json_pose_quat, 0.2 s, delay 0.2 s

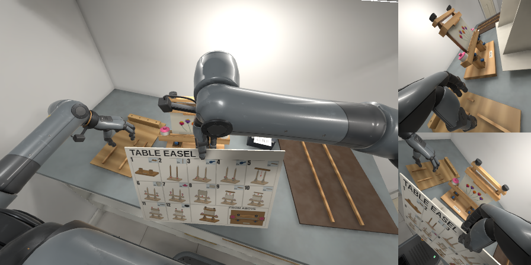R 370 89 311, -43 -13 -89, 84 29 -45, 0, tips 17 40 123, 24 53 124, 6 52 124, -13 50 120. L 448 450 139, 0 0 -100, -77 64 0, 57, tips 17 -10 124, 27 -83 125, 6 -83 125, -13 -40 66. Base. Head 17 49. Camera 125 23 684, 63 19 -75, 29 -96 0
{"right": {"position": [0.370, 0.089, 0.311], "rotation": [0.141, -0.567, -0.791, 0.184], "gripper": 0.000, "thumb": [0.017, 0.040, 0.123], "index": [0.024, 0.053, 0.124], "middle": [0.006, 0.052, 0.124], "ring": [-0.013, 0.050, 0.120]}, "left": {"position": [0.448, 0.450, 0.139], "rotation": [0.003, -0.425, 0.905, 0.001], "gripper": 0.057, "thumb": [0.017, -0.010, 0.124], "index": [0.027, -0.083, 0.125], "middle": [0.006, -0.083, 0.125], "ring": [-0.013, -0.040, 0.066]}, "base": [0.000, 0.000, 0.000], "head": [0.296, 0.855]}

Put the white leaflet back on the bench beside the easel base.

{"right": {"position": [0.385, 0.094, 0.295], "rotation": [0.151, -0.566, -0.791, 0.179], "thumb": [0.024, 0.081, 0.096], "index": [0.022, 0.029, 0.110], "middle": [0.006, 0.039, 0.117], "ring": [-0.012, 0.044, 0.118]}, "left": {"gripper": 0.056, "index": [0.027, -0.082, 0.125]}}
